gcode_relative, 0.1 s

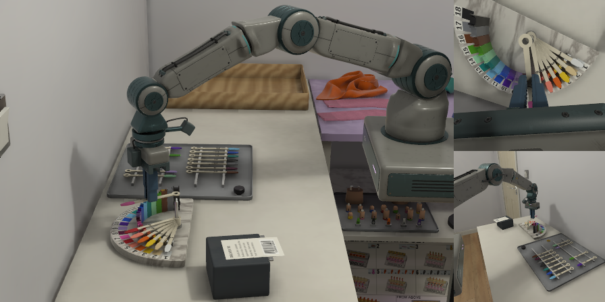R 676 321 106, 0 0 -100, -50 87 0, 7. Base. Camera 434 1792 806, 5 -93 -37, -100 -5 0

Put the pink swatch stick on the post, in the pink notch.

G91 G1 X0.6 Y0.1 Z-0.5 A0.0 B0.2 C-0.8 S0.0
